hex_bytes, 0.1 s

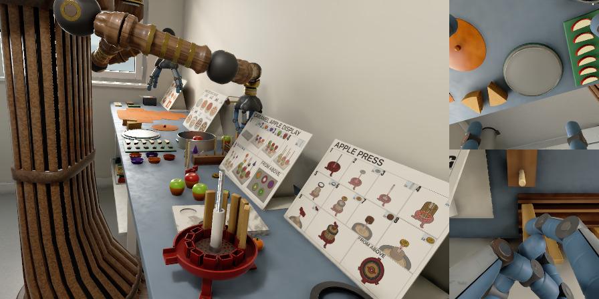R 129 329 1460, -1 100 2, 39 -2 92, 0, tips 0 34 120, 18 -2 179, -2 18 180, 18 0 147. L -319 193 1824, 0 100 0, 72 0 -69, 195, tips 0 110 179, 110 0 179, 0 -110 179, -110 0 179. Base. Camera 479, 3 28 96, 100 -9 0

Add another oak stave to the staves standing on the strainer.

8187F26E4800800800FFF800800800800800800800800800800800800800800800800800800000800800800800800800800800800800800800800800800
